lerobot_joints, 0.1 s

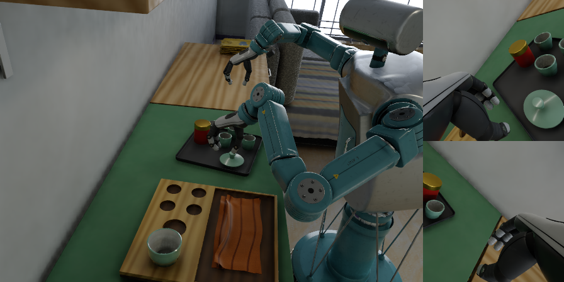R joints 113 68 -83 125 -111 80 -122, 530 -280 151, 0 0 -100, 100 0 0, 39, tips 15 20 125, 21 74 125, 4 74 125. L joints 78 35 -51 120 49 -95 46, 547 122 97, 0 0 -100, -95 31 0, 36, tips 16 -21 124, 21 -72 125, 4 -73 125. Torso joints 155. Base. Camera 539 1007 659, 5 -85 -52, -99 -10 6
{"right_j1.pos": 113.5, "right_j2.pos": 68.3, "right_j3.pos": -82.5, "right_j4.pos": 124.9, "right_j5.pos": -110.8, "right_j6.pos": 80.0, "right_j7.pos": -122.3, "right_grip.pos": 41, "right_thumb_x.pos": 15.1, "right_thumb_y.pos": 19.8, "right_thumb_z.pos": 124.5, "right_index_x.pos": 21.1, "right_index_y.pos": 73.9, "right_index_z.pos": 125.2, "right_middle_x.pos": 4.1, "right_middle_y.pos": 74.2, "right_middle_z.pos": 125.3, "left_j1.pos": 77.5, "left_j2.pos": 35.5, "left_j3.pos": -51.4, "left_j4.pos": 119.8, "left_j5.pos": 48.6, "left_j6.pos": -94.7, "left_j7.pos": 46.5, "left_grip.pos": 38, "left_thumb_x.pos": 15.5, "left_thumb_y.pos": -21.1, "left_thumb_z.pos": 124.3, "left_index_x.pos": 20.9, "left_index_y.pos": -71.7, "left_index_z.pos": 125.0, "left_middle_x.pos": 4.2, "left_middle_y.pos": -73.3, "left_middle_z.pos": 125.0, "t1.pos": 155.0, "forward.pos": 0.0, "left.pos": 0.0, "turn_left.pos": 0.0}

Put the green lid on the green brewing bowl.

{"right_j1.pos": 113.4, "right_j2.pos": 68.3, "right_j3.pos": -82.6, "right_j4.pos": 124.9, "right_j5.pos": -110.8, "right_j6.pos": 79.9, "right_j7.pos": -122.2, "right_grip.pos": 41, "right_thumb_x.pos": 15.2, "right_thumb_y.pos": 19.6, "right_thumb_z.pos": 124.6, "right_index_x.pos": 21.1, "right_index_y.pos": 73.1, "right_index_z.pos": 125.1, "right_middle_x.pos": 4.1, "right_middle_y.pos": 74.3, "right_middle_z.pos": 125.2, "left_j1.pos": 77.7, "left_j2.pos": 28.6, "left_j3.pos": -55.4, "left_j4.pos": 120.2, "left_j5.pos": 44.0, "left_j6.pos": -97.7, "left_j7.pos": 51.5, "left_grip.pos": 39, "left_thumb_x.pos": 15.5, "left_thumb_y.pos": -20.3, "left_thumb_z.pos": 124.2, "left_index_x.pos": 20.9, "left_index_y.pos": -73.1, "left_index_z.pos": 125.0, "left_middle_x.pos": 4.3, "left_middle_y.pos": -73.3, "left_middle_z.pos": 125.8, "t1.pos": 154.9, "forward.pos": -0.1, "left.pos": 0.1, "turn_left.pos": 0.0}
